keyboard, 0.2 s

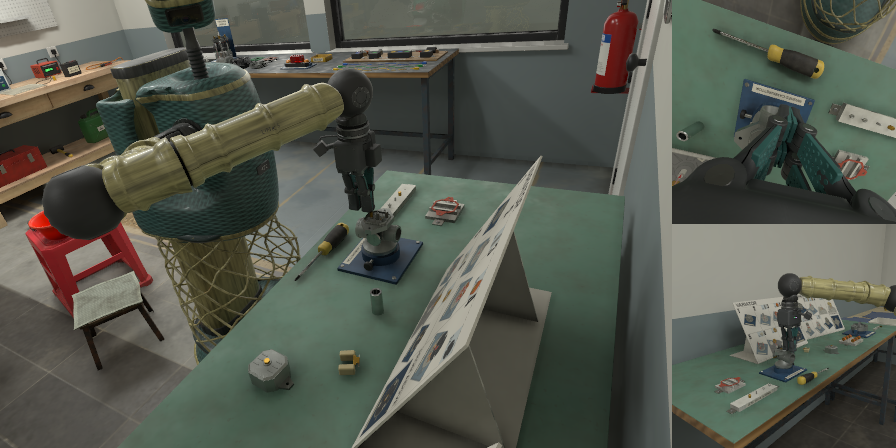R -6 453 830, -1 100 0, 50 0 87, 0. Camera 574, -7 51 86, 99 13 0

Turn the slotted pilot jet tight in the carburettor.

> a11 s19
